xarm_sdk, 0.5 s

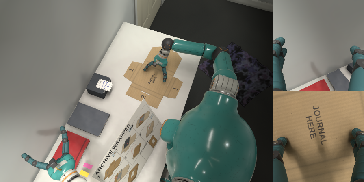R 389 -385 18, 10 40 -91, 98 -19 3, 126, tips 0 -75 145, 12 74 147, -12 75 146. L 539 296 465, 93 -35 -12, -36 -93 -3, 126, tips 0 75 145, 12 -74 147, -12 -74 147. Base. Camera 160 300 1239, 21 -39 -90, -90 -44 -2
right.set_servo_cartesian([388.9, -385.0, 17.6, 178.4, -24.1, 79.6])
right.set_gripper_position(850)
right.move_thumb(0.0, -74.8, 145.0)
right.move_index(11.5, 73.6, 146.7)
right.move_middle(-11.5, 75.0, 146.0)
left.set_servo_cartesian([539.4, 295.5, 465.1, -167.8, -83.1, -33.0])
left.set_gripper_position(850)
left.move_thumb(0.0, 75.2, 145.4)
left.move_index(11.5, -74.1, 146.5)
left.move_middle(-11.5, -74.1, 146.5)
base.move(0.0, 0.0, 0.0)

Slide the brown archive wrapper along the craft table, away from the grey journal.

right.set_servo_cartesian([389.2, -385.8, 13.4, 180.3, -2.6, 79.1])
right.move_thumb(0.0, -72.8, 147.0)
right.move_middle(-11.5, 71.0, 148.0)
left.set_servo_cartesian([540.0, 294.7, 465.1, -167.8, -83.0, -33.0])
base.move(-0.3, -0.3, 0.0)
